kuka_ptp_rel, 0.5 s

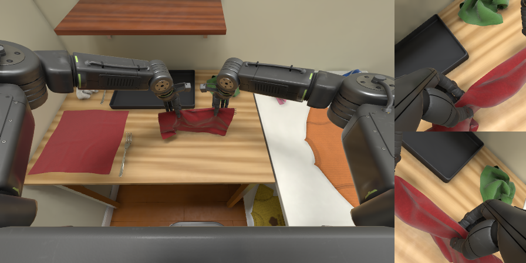R joints 80 28 -97 87 71 -68 63, 539 -73 985, -40 6 -92, 92 3 -40, 1, tips 14 36 103, 18 50 106, 3 49 105, -11 44 103, -23 45 92. L joints 93 27 -117 89 83 -52 72, 536 75 984, -39 -15 -91, -92 -2 40, 2, tips 16 -32 105, 20 -48 105, 4 -46 105, -11 -47 103, -23 -44 92. Torso joints 845. Base. Head 0 57. Camera 126 0 1501, 54 0 -84, 0 -100 0

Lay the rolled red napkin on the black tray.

R: PTP_REL {A1 0.03, A2 -0.09, A3 0.07, A4 -0.11, A5 0.05, A6 -0.08, A7 -0.06}
R: GRIP(0.0)
L: PTP_REL {A1 0.01, A2 0.01, A3 0.14, A4 -0.12, A5 0.35, A6 -0.16, A7 -0.47}
L: GRIP(0.0)
